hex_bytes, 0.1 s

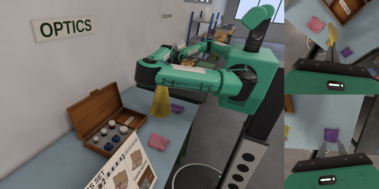R 294 562 1295, -1 100 1, 22 0 98, 38. L 162 462 1011, 1 100 0, -13 0 99, 2. Base. Camera 829, 3 48 88, 100 -6 0

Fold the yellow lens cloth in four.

8067F1800800800800A74800800800800800800FBE800800800
